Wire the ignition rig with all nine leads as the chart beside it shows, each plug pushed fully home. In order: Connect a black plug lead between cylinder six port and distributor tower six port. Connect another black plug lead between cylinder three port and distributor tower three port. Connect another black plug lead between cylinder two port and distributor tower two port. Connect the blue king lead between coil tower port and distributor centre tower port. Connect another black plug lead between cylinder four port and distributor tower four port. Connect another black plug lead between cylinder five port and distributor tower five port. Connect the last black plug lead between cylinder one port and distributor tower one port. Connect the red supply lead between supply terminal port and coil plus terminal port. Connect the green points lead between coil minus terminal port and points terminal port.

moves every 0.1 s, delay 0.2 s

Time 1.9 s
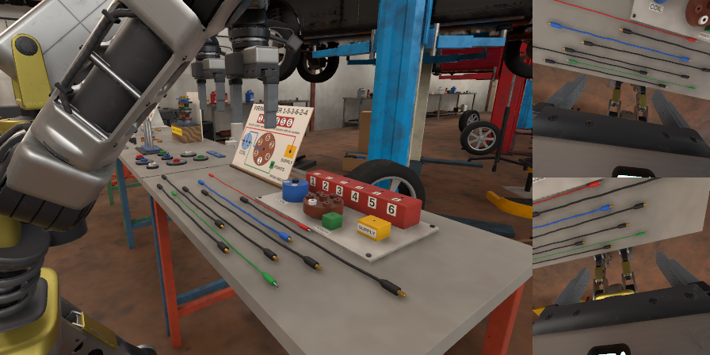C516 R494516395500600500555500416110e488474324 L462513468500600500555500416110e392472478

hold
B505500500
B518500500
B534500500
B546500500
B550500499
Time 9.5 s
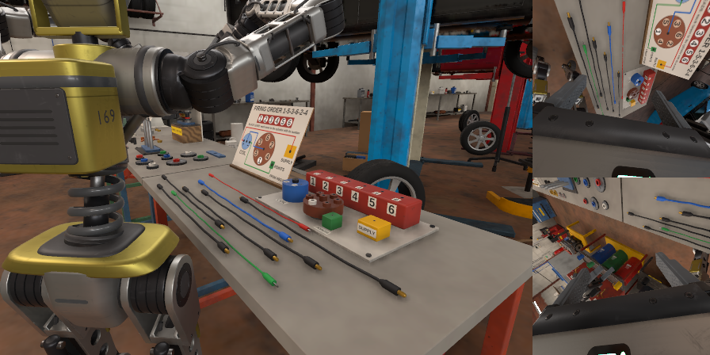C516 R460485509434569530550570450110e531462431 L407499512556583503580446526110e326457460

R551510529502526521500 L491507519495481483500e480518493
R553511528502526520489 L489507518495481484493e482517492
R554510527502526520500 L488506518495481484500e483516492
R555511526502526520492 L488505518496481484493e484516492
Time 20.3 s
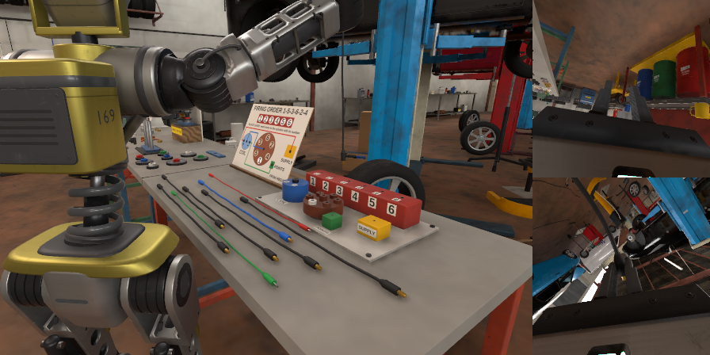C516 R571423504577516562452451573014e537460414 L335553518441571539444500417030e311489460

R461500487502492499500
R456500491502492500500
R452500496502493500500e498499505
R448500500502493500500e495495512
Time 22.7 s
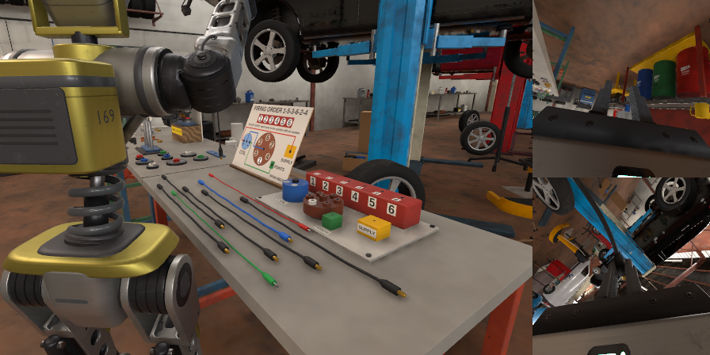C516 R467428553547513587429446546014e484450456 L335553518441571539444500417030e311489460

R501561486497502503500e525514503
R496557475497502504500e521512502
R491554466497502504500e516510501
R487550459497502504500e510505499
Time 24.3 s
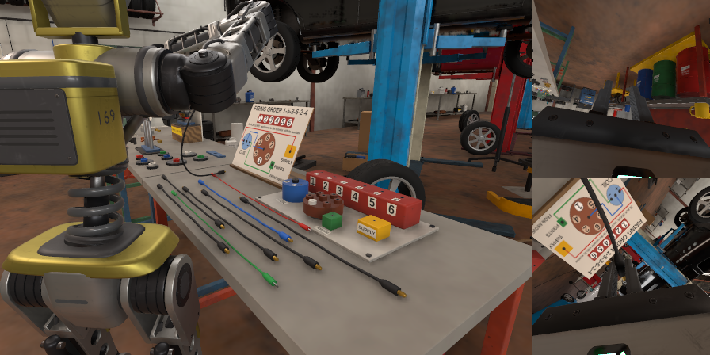C516 R455498516551536578444444562014e496460459 L335553518441571539444500417030e311489460

B500500497
B500500489
B500500478
R502500500 B500500466
L501500501 B500500455
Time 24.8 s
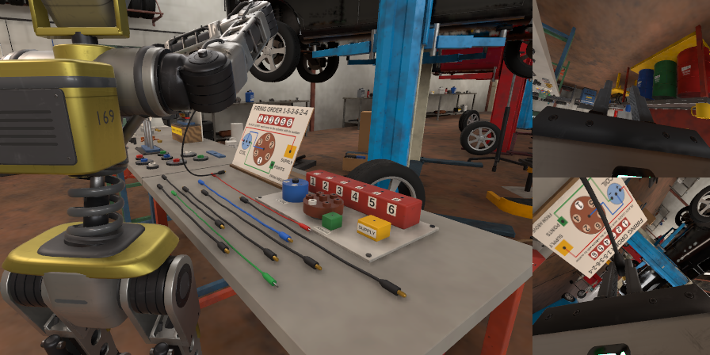C516 R456498516551536578445444562014e497460458 L336553519442571540444500417030e311489461

L502500501 B500500445
B500500437
R501500499 B500500431
B500500426
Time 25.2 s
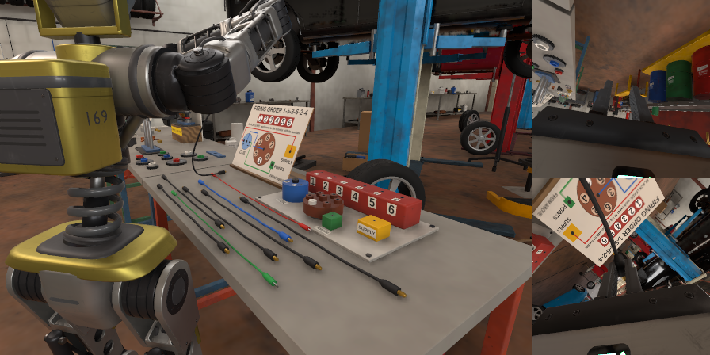C516 R473498510561536570454444569014e505460447 L354553529447571547433500426030e322489475

B500500423
B500500422
B500500424
B500500427
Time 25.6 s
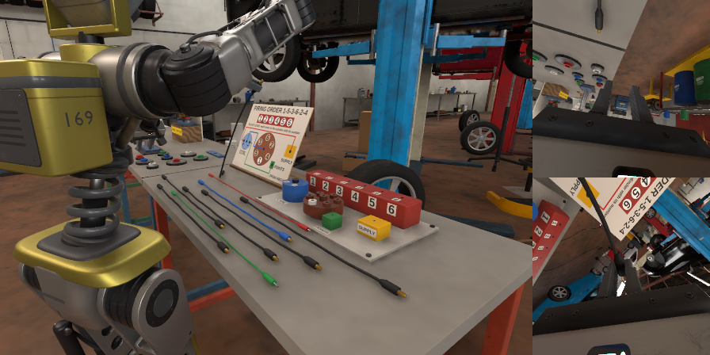C516 R498498494575536555470444577014e516460427 L387553540459571557419500442030e343489494

B500500431
B500500437
B500500445
B500500455
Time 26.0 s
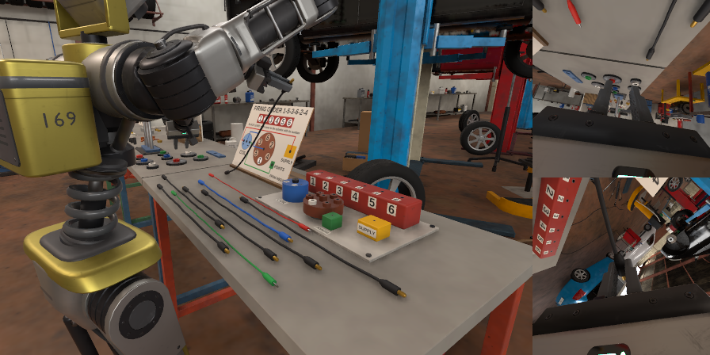C516 R517498477585536539486444582014e521460404 L417553543471571564409500459030e368489508

R499499501 B500500466
L499500500 B500500477
R499500501 B500500489
R499500501 L498500501
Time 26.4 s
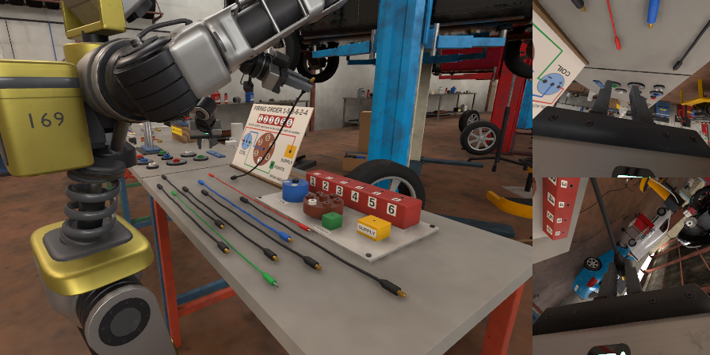C516 R530498459590536525499444583014e522460389 L442553541482571568403500475030e385489514

hold
hold
hold
hold
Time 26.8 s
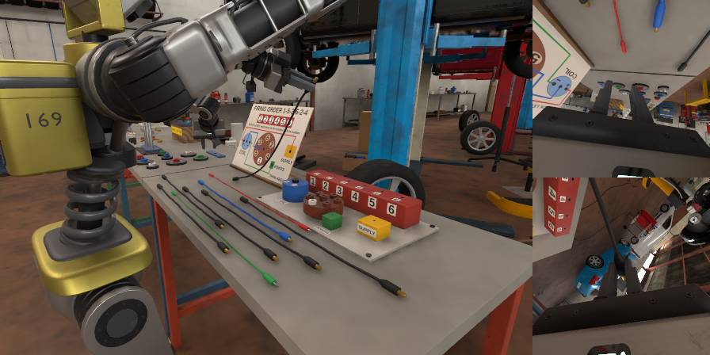C516 R531498457591536523501444583014e522460388 L444553540483571569403500477030e387489514

hold
hold
hold
hold
hold
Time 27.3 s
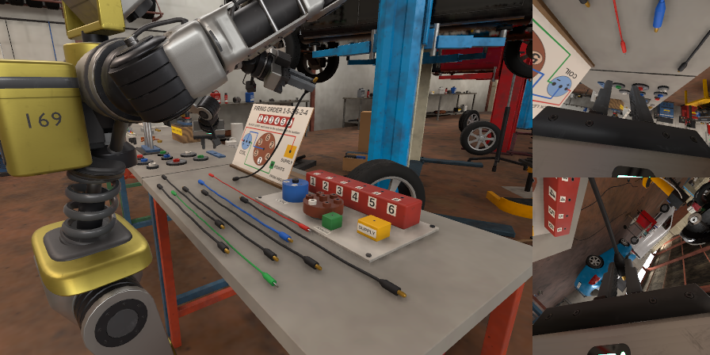C516 R531498457591536523501444583014e522460388 L444553540484571569403500477030e387489514

hold
R500502499
R502505497499501501500e498497499
R507514490498504504500e502500496
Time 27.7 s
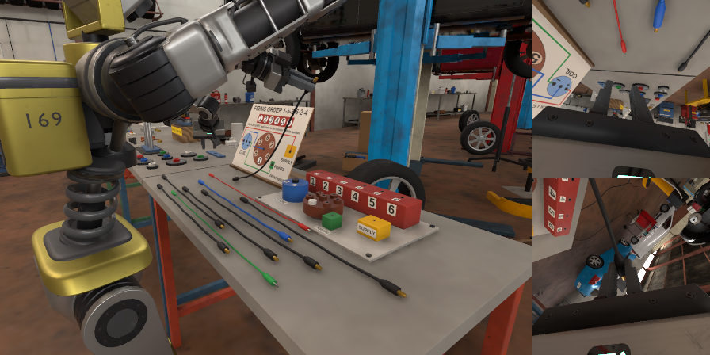C516 R531498457591536523501444583014e522460388 L444553540484571569403500477030e387489514

R512523482498506506500
R516535473498508508500
R518543466498510510500
R516547461498511512500
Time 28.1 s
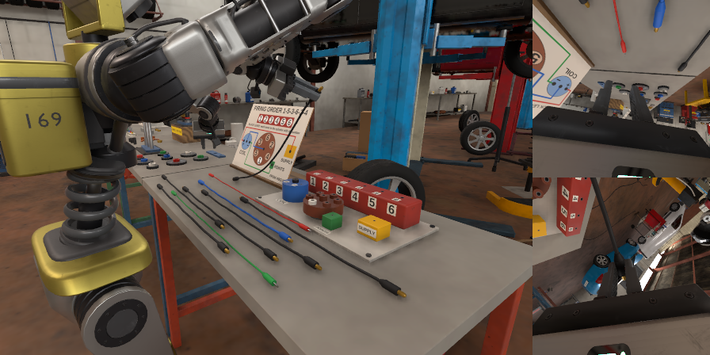C516 R535506451589542516510446584014e523461386 L444553540484571569403500477030e387489514

R513549457498512514500e518522476
R508550455498513516500e516522474
R503550454498513517500e515524471
R499549453499512517500e513525467
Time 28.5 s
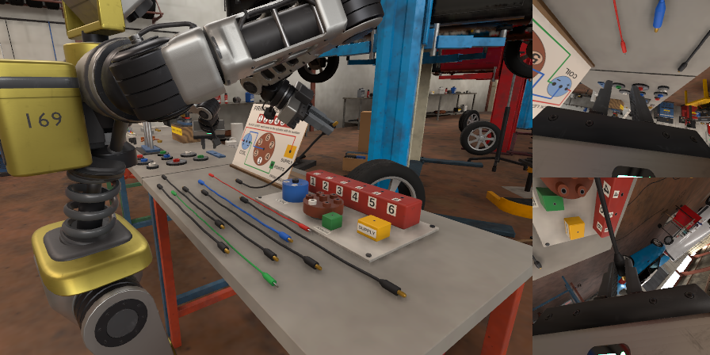C516 R541526434581558501534453581014e531471377 L444553540484571569403500477030e387489514

R496548452500511517500e511524462
R492547452502510518500e508524456
R489546454503510518500e505523452
R489547456505511519500e499524451
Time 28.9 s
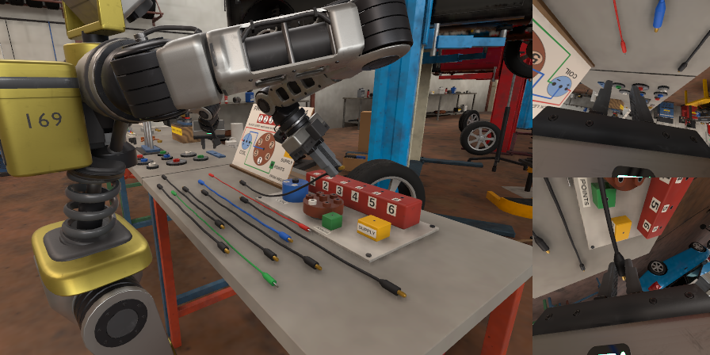C516 R540545416565575489555463575014e537481362 L444553540484571569403500477030e387489514

R491549460505513520500e496522451
R492550466504516524500
R494549473503518527500
R496542482507515522500
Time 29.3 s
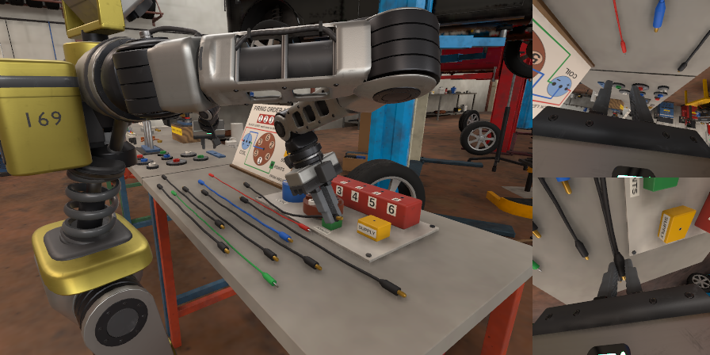C516 R535569395535593485579480559014e537491341 L444553540484571569403500477030e387489514

R498532489511510513500
R499520494507506506500
R500510497502503503500
R500504500
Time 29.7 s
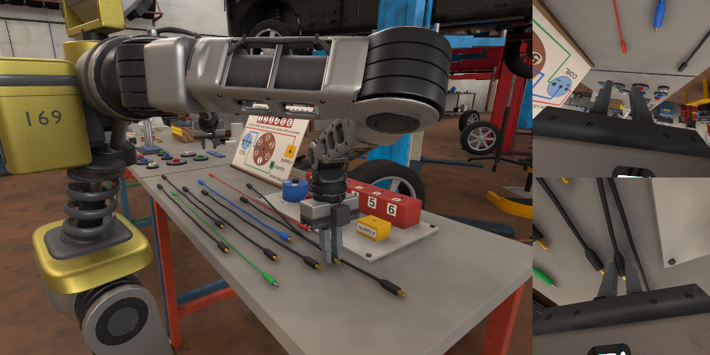C516 R533585388506600492591498540014e533498328 L444553540484571569403500477030e387489514

hold
hold
R500500500499500500510
hold
hold
